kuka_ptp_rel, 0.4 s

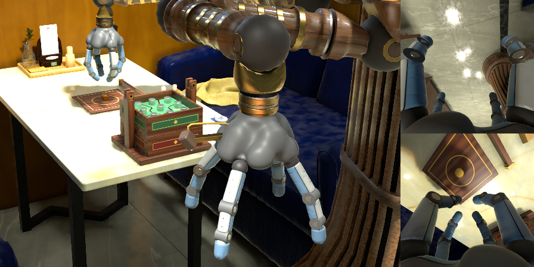R joints 77 83 -93 65 84 -83 -123, 625 -792 138, 2 -2 -100, -37 93 -2, 43, tips 0 -32 179, 32 0 179, 0 31 179, -32 0 179. L joints -6 99 81 106 -101 -95 39, 489 642 359, 0 0 -100, 77 -64 -1, 195, tips 0 110 179, 110 0 179, 0 -110 179, -110 0 179. Torso joints 241. Base. Camera 769 1531 895, -19 -90 -39, -98 20 2

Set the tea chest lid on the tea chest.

R: PTP_REL {A1 -6.03, A2 -4.49, A3 1.09, A4 -20.38, A5 -1.26, A6 4.13, A7 -12.09}
R: GRIP(44.3)
L: PTP_REL {A1 0.07, A2 0.02, A3 0.03, A4 0.02, A5 0.02, A6 0.01, A7 -0.09}
